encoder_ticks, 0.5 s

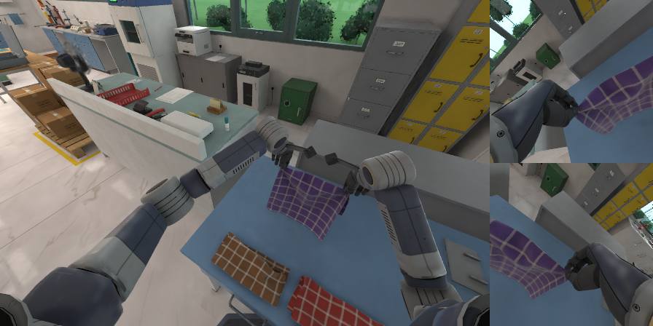R joints 59 44 -55 115 17 -106 40, 467 -334 1092, -1 -1 -100, 85 -52 0, 0, tips 17 47 121, 23 59 125, 4 54 124, -12 52 121, -27 54 110. L joints -9 69 -56 61 38 -73 26, 586 -143 1090, 0 0 -100, -85 53 -1, 0, tips 18 -47 122, 22 -59 127, 5 -50 123, -13 -47 122, -28 -50 109. Torso joints 697. Base. Head 0 44. Camera 116 -2 1562, 72 0 -70, 0 -100 0
2714,2547,1422,3352,2246,838,2506,0,17,47,121,23,59,125,4,54,124,-12,52,121,-27,54,110,1943,2839,1412,2737,2477,1220,2347,0,18,-47,122,22,-59,127,5,-50,123,-13,-47,122,-28,-50,109,697,0,0,2048,2048,2549

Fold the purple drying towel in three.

2694,2554,1425,3336,2250,849,2507,0,20,74,105,20,37,116,4,48,120,-12,52,121,-27,54,110,1953,2838,1415,2739,2471,1213,2355,0,20,-75,104,19,-32,115,5,-44,120,-13,-47,122,-28,-50,109,697,-2,3,2035,2048,2550
